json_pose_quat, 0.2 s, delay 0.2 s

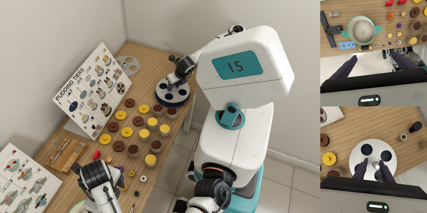R 391 -344 64, 28 -20 -94, -59 -81 0, 44. L 346 380 262, 0 0 -100, 0 -100 0, 128. Base. Camera 110 541 1123, 22 -55 -80, -92 -38 1
{"right": {"position": [0.391, -0.344, 0.064], "rotation": [0.053, 0.937, -0.303, 0.165], "gripper": 0.044}, "left": {"position": [0.346, 0.380, 0.262], "rotation": [0.000, 1.000, 0.000, 0.000], "gripper": 0.128}, "base": [0.000, 0.000, 0.000]}

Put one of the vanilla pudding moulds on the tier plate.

{"right": {"position": [0.375, -0.331, 0.092], "rotation": [0.051, 0.936, -0.316, 0.149]}}
